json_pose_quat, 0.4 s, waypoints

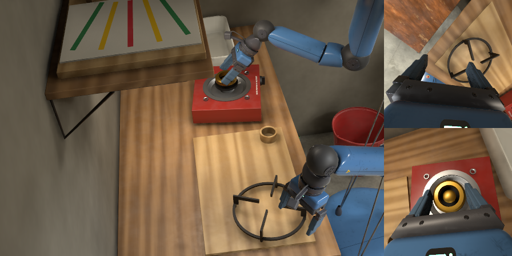R 513 -454 133, 63 -16 -76, -24 -97 0, 79. L 532 256 148, 22 -8 -97, 38 -91 16, 94. Base. Camera 921 1078 1291, -12 -74 -66, -96 25 -10
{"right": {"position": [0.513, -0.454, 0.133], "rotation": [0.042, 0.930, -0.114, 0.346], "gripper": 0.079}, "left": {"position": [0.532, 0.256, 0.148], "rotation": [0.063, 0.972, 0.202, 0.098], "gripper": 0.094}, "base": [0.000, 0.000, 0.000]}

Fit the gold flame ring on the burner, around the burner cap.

{"right": {"position": [0.513, -0.455, 0.117], "gripper": 0.066}}
